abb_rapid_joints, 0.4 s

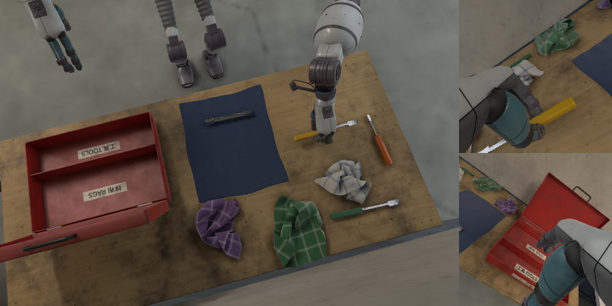R joints 55 103 19 126 -79 83 -140, 524 -399 1171, 0 0 -100, 100 0 0, 119, tips 21 -14 152, 30 130 154, 6 130 155. L joints 118 50 -80 89 61 -64 42, 913 285 849, 1 0 -100, -100 3 -1, 15, tips 21 -38 153, 30 -72 155, 5 -73 154. Torso joints 283. Base. Camera 1243 -107 2020, -29 6 -96, 31 95 -4
T_ROB_R: MoveAbsJ [54.9,103.4,18.9,126.3,-79.5,82.7,-140.1], vmax, fine, tool0;
T_ROB_R: g_MoveTo 119.0;
T_ROB_R: Set_thumb [21.3,-13.5,151.9];
T_ROB_R: Set_index [30.0,129.6,153.6];
T_ROB_R: Set_middle [5.7,130.2,154.5];
T_ROB_L: MoveAbsJ [117.8,50.3,-80.3,89.4,60.9,-63.7,41.6], vmax, fine, tool0;
T_ROB_L: g_MoveTo 14.6;
T_ROB_L: Set_thumb [21.4,-37.8,152.7];
T_ROB_L: Set_index [30.2,-72.5,154.7];
T_ROB_L: Set_middle [5.4,-73.1,154.4];
Set_torso [282.7];
Set_base [0.0,0.0,0.0];

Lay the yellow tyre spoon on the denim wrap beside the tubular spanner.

T_ROB_R: MoveAbsJ [55.0,103.4,18.9,126.2,-79.5,82.8,-140.1], vmax, fine, tool0;
T_ROB_L: MoveAbsJ [119.9,48.8,-80.8,94.2,59.7,-67.9,47.2], vmax, fine, tool0;
T_ROB_L: g_MoveTo 0.0;
T_ROB_L: Set_thumb [23.6,-57.2,147.1];
T_ROB_L: Set_index [29.5,-59.3,150.1];
T_ROB_L: Set_middle [6.0,-67.1,151.6];
Set_base [0.1,-0.1,0.0];
